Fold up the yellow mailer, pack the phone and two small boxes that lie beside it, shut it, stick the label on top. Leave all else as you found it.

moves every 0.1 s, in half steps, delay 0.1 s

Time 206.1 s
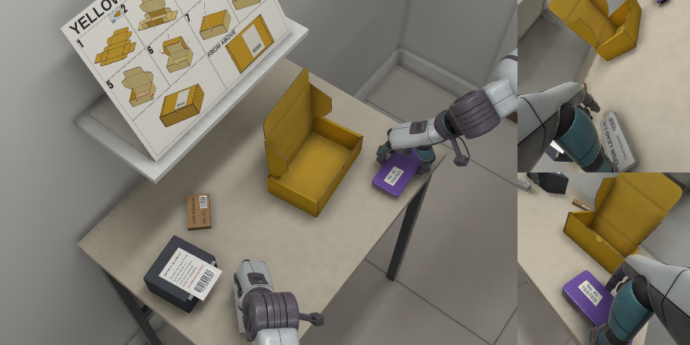C558 R565831459499600500405499532047t521512653i522605655m509555580e693755500 L474825371474596496517500401086t521514652i521371653m508446593e512773237

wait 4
R500486500
R500472500
R498464501
R497460499
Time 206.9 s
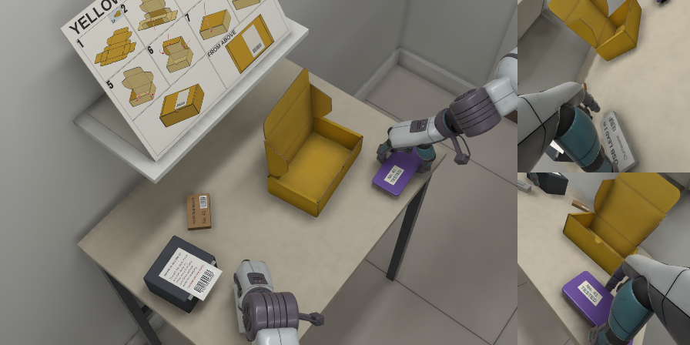C558 R565828459500600500405500533048t521512653i522605655m509556578e694754500 L474825371474596496517500401086t521514652i521371653m508446593e512773237

R486444496499496498500e491468497 Le500502500
R470428493499490498500e478456497
R443430494500484500500e455460498
R424446493500480500500e436470498
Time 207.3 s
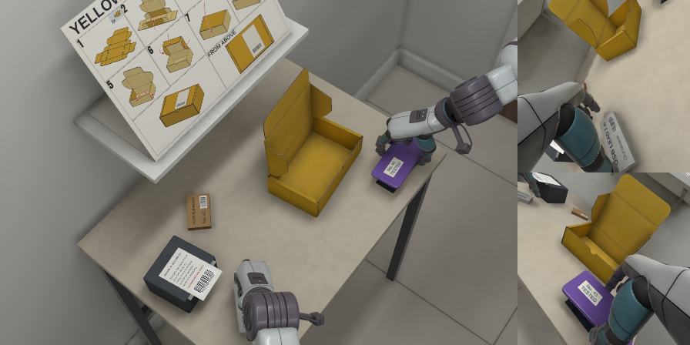C558 R562818459500600500404500530048t521512653i522605655m509556578e692748499 L474825371474596496517500401086t521514652i521371653m508446593e512774237

R406462495500476500500e422476499
R398476496500474500500e410486496
R392486498500474500500e405492493
R392496500498476501500e406500491
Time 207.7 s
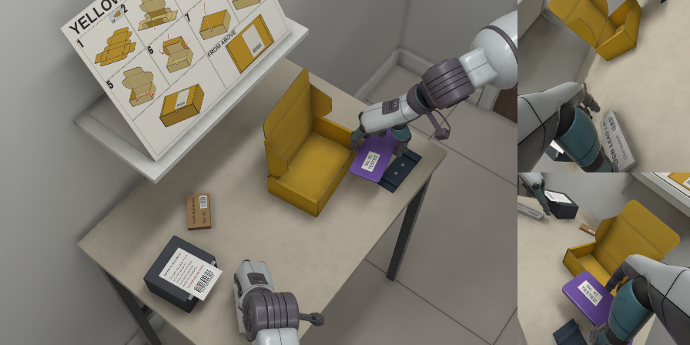C558 R544809458500600500401500514048t521512653i522605655m509556578e677743499 L474825371474596496517500401086t521514652i521371653m508446593e512774237

R393502502499476503500e405506487
R400506504501478502500t503520498i501481498e413512486
R434502503501486502500e444508489
Re480504496
